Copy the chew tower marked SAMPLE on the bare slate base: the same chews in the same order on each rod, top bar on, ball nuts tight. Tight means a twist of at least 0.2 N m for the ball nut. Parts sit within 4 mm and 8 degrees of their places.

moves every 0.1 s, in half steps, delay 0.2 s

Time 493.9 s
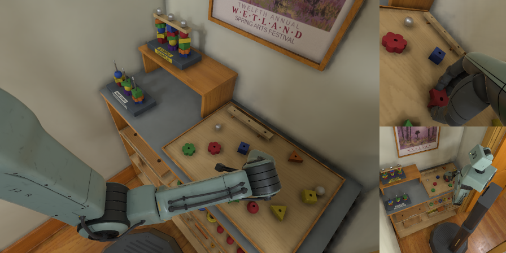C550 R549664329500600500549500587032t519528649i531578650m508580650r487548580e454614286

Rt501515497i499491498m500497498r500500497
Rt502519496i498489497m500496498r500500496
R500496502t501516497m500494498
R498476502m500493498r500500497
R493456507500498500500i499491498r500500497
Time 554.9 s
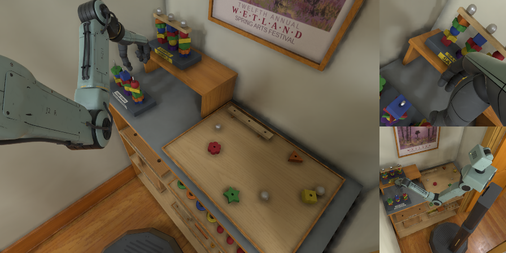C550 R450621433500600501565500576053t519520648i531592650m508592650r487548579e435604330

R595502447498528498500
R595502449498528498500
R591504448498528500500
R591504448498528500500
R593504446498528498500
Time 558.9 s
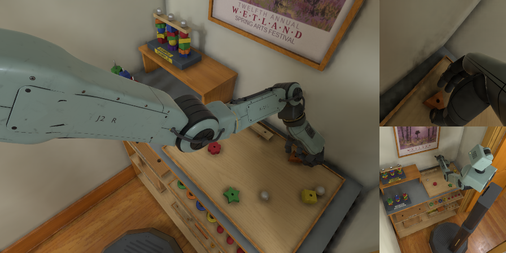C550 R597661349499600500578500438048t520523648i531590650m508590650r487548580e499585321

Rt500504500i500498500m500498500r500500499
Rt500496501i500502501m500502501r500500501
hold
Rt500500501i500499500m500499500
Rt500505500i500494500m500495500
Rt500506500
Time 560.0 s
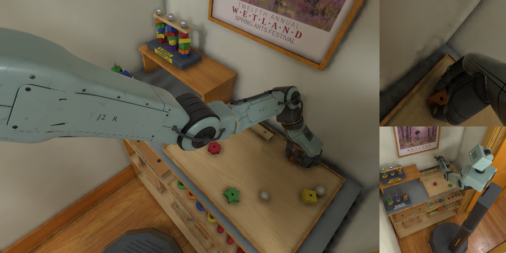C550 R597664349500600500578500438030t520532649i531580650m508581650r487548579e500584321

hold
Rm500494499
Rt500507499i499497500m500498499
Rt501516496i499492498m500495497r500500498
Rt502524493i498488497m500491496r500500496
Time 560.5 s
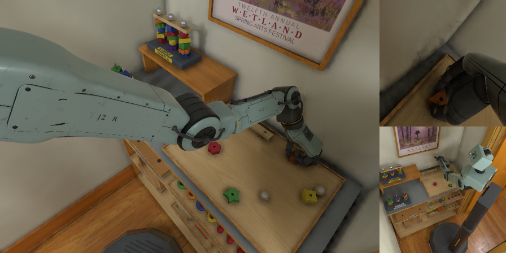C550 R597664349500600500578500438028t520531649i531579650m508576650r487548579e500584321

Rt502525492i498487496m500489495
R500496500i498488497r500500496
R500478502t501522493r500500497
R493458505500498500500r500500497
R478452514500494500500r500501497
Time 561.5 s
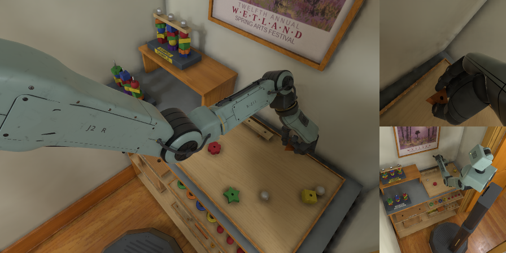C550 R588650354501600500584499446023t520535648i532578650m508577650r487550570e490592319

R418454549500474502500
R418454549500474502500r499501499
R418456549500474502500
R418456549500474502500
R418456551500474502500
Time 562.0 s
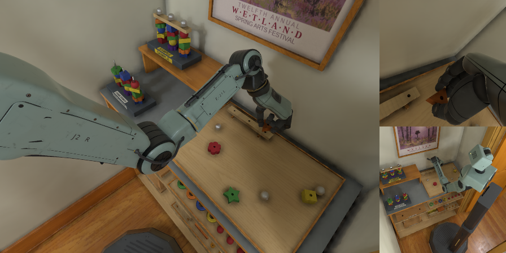C550 R563636369501600500595499470023t520535648i532578650m508577650r486551567e473603317

R416460551500474502500
R416462551500474502500
R413468552500472502500
R411472554500472502500
R411478554500472502500
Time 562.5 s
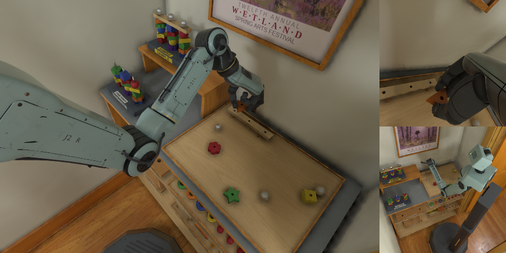C550 R543626381501600500600499492023t520535648i532578650m508577650r486551567e465605318

R409482554500470502500
R409488554500470502500
R409492554500472502500
R409496554500472502500
R409498554502470502500
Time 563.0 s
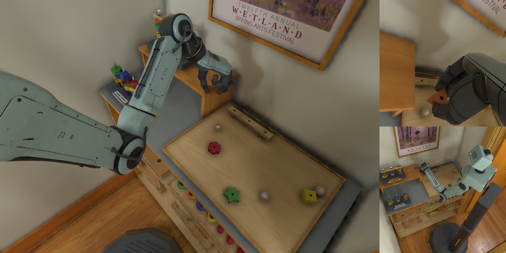C550 R515621397501600499598499521023t520535648i532578650m508577650r486551567e454607320

R409500554502470502500
R409502554500472502500
R409500554500472502500
R409500554500472502500
R409500554502472502500
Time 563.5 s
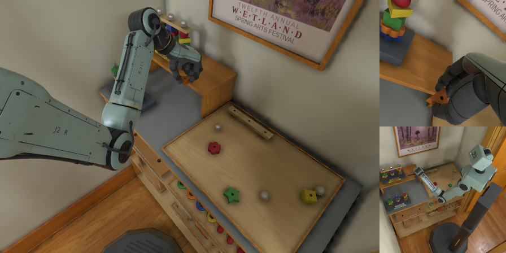C550 R493620410501600499589500545023t520535648i532578650m508577650r486551567e448607321

R409500554502470502500
R411498552502470502500t502521494i497487496
R409500552502472502500
R409500552500472500500
R409500554500472500500
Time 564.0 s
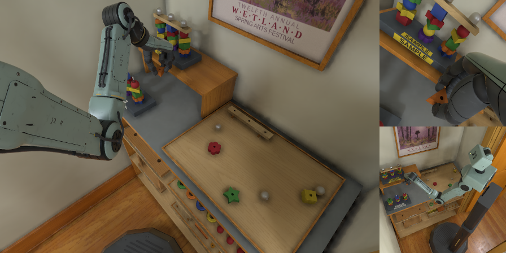C550 R465620426500600500572500569024t520535649i531578650m508577650r486551567e440605328

R411500554502472502500
R411498552502470502500
R409498552502470502500
R411498552502472500500
R418500549502474500500
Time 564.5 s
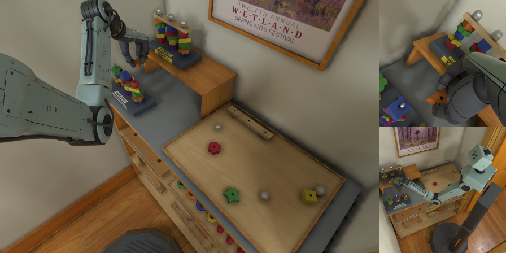C550 R440620441500600499550501587024t520534649i531577650m508577650r486551567e433601336

R428500544502478502500
R446498534502482502500
R463498522502488502500
R485500510
hold
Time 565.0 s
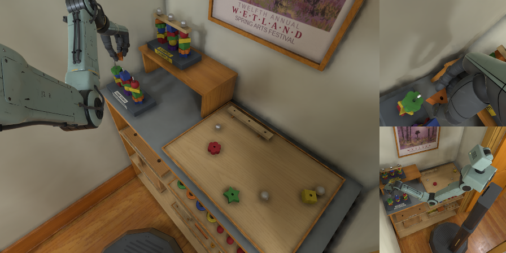C550 R422620452500600499533500594024t520534649i531577650m508577650r486551567e427596343

hold
R483502504
R467504508
R469508508
R481514506
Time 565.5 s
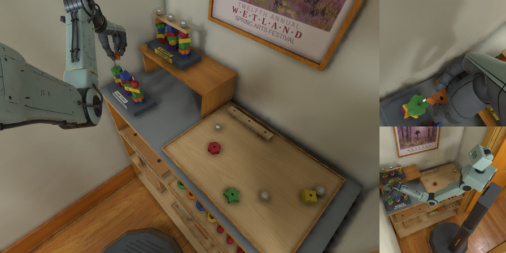C550 R418621453499600500532500595024t520534649i531577650m508577650r486551567e426595344

R492518501
R498516498
R502516498
R500514500
hold
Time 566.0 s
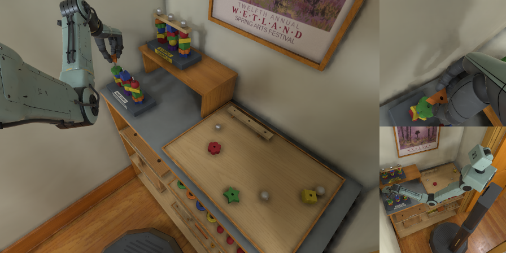C550 R415625453500600500533500595024t520534649i531577650m508577650r486551567e425595343

hold
hold
hold
R502518500
R500538500
R500542500
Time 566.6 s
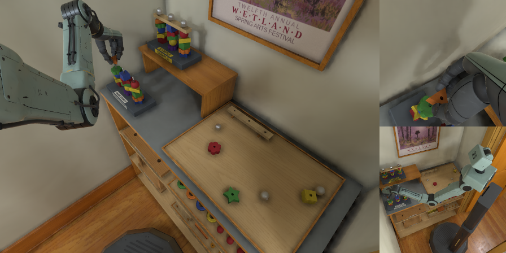C550 R415626453500600500533500595024t520534649i531577650m508577650r486551567e425595343

R500534500
R500520498
R500506498
hold
R500500500
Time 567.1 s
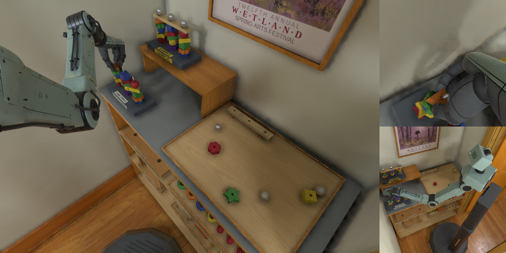C550 R415635453500600500533500595024t520534649i531577650m508577650r486551567e425597341

Rt501516496i498490497m500492497
Rt500505499i499497499m500497499
Rt500499500i500501500m500501500
hold
Ri500501500m500501500
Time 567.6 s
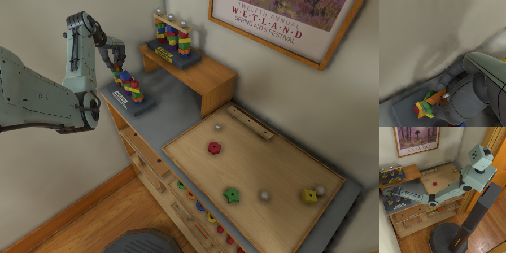C550 R415635453500600500533500595025t519533649i531578650m508577650r486551567e425597341

Rt500499500i500501500m500501500
Rt500497500i500503500m500503500
Rt500493500i499507500m501508500r500499504
Rt500493500i499509500m501511500r500499506
Ri499505500m500507500r500499507
Rt500498500m500502500r501499507
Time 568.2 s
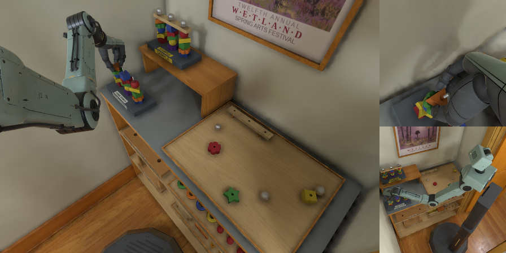C550 R415635453500600500533500595034t519529649i532583650m508582650r486551568e425597341

Ri500499500m500499500r501499506
Rr501499504
Rr500499502
R500496500r500499501
R500476500
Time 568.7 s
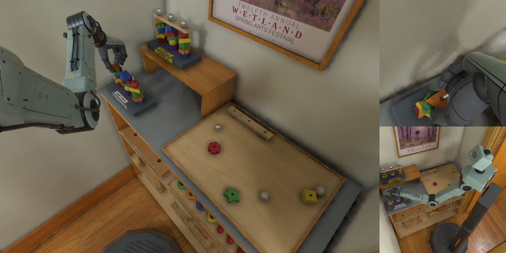C550 R415635453500600500533500595044t519524649i531587650m508588650r487549578e425597341

R504452498
R519436492
R538432484498502500500
R566448473498508500500
R589470464498510500500
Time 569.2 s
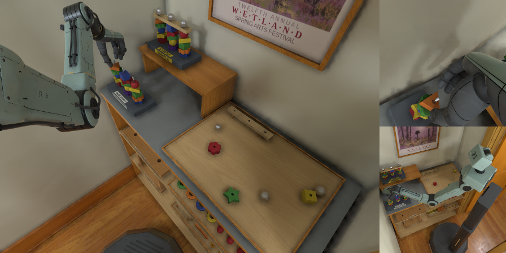C550 R418624452500600500533500594044t519524649i531587650m508588650r487548579e427596342

R597482459498510500500
R599482459500510500500
R599482459500510500500
R599482459498510500500
R597482459498510500500
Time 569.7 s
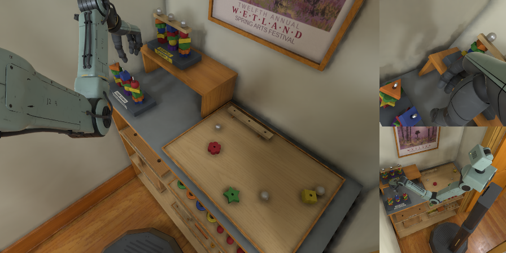C550 R439616443499600500540500592044t519524649i531587650m508588650r487548579e434600338

R597482461498510498500
R597482459498510498500
R597482459498510500500
R597482459498510500500
R597484461500510500500
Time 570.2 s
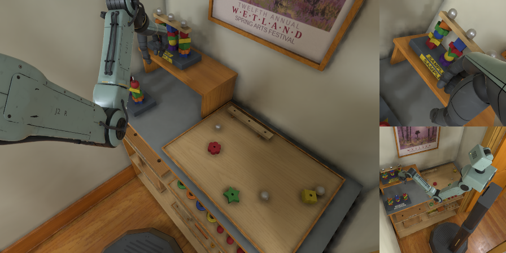C550 R467611432500600500549500587044t519524649i531587650m508588650r487548579e445602333

R599490461500512498500
R597498459498512498500
R597508459498510500500
R597518461500510500500
R593528461500510498500
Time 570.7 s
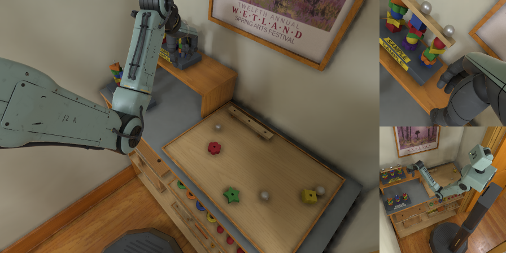C550 R494608421500600500557500582044t519524649i531587650m508588650r487548579e455602330

R591536460500510498500
R587546464500510498500
R585554466500508498500
R581558465500508500500
R581560465500510500500
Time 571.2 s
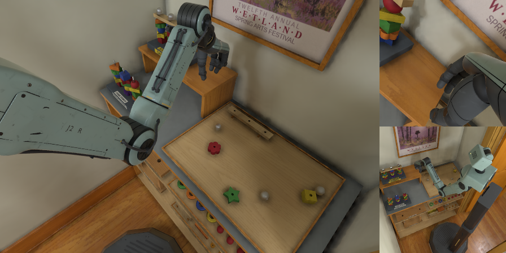C550 R522618409499600500565501576044t519524649i531587650m508588650r487548579e464604321

R580560467500510498500
R580560467500508498500
R580560467500508498500
R578558467500508498500
R574556470500508496500
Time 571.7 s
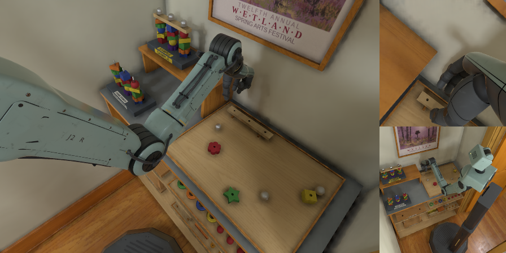C550 R542633400499600499570501571044t519524649i531587650m508588650r487548579e469604317

R566552473502508496500
R545546481
R521540490500502498500
R506524499
hold
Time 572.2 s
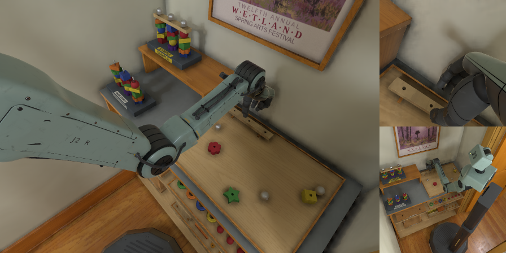C550 R562649392499600500575501566044t519524649i531587650m508588650r487548579e476602315

hold
hold
hold
hold
R500514500
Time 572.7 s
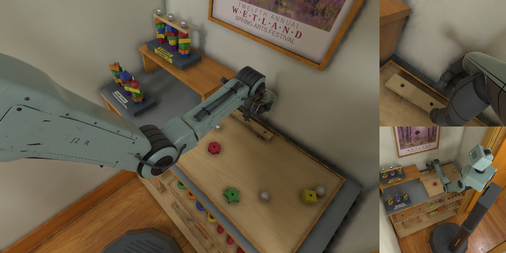C550 R562651392500600500575500566044t519524649i531587650m508588650r487548579e476602315

R500528500
R498536500
R500538500
R500536498
R500526498
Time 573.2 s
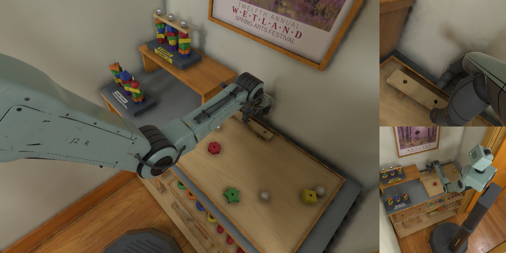C550 R562658392500600500575500566044t519524649i531587650m508588650r487548579e476602315

R498514500
hold
hold
hold
hold
Rt500502500i500498500m500498500
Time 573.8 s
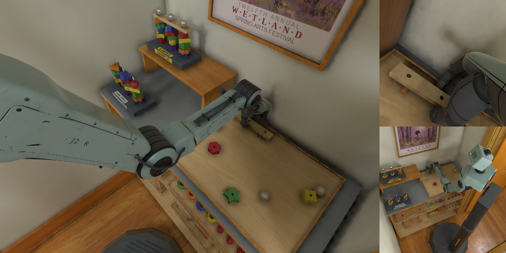C550 R562662392500600500575500566044t519524649i531587650m508588650r487548579e476602314

Rt500506500i500495500m500495500
Ri500495500m500495500
Rt500505500i500495500m500495500
Rt500505500i500495500m500495500
Ri500495500m500495500
Rt500505500i500495500m500495500
Rt500505499i499497499m500498499
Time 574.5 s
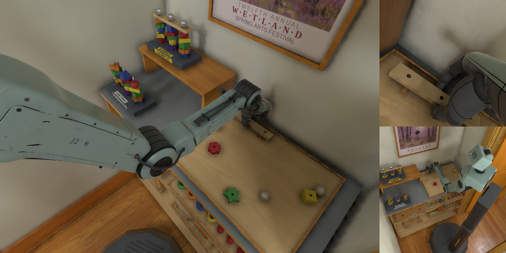C550 R562662392500600500575500566030t520532649i531580650m508581650r487548579e476602314

R500500500t501516496i499493498m500494497r500501498
Rt502526491i498489496m499489495r500500496
R500496500t503528490i498487496m499487495
R500476500t503528491i498485496m499486495r500500497
R495456495t503527491r500500497
R476442481r500500497
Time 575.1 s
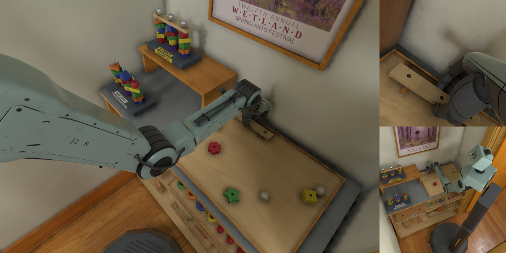C550 R562662392500600500575500566024t520535648i530578650m508578650r487548576e476602314

R456438465r500500497
R441440451r500501497
R434444444
R430448441r500501497
R430448445
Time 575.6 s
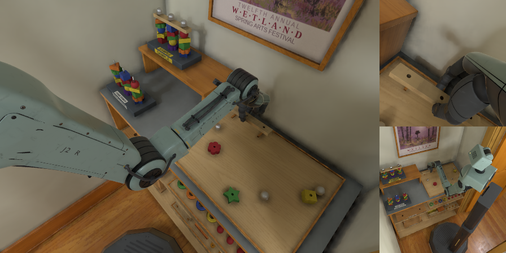C550 R554647385501600501575499566024t520535648i531578650m508578650r487549571e468607308

R427446455
R423444469r500502499
R420444499
R420448527
R420458547
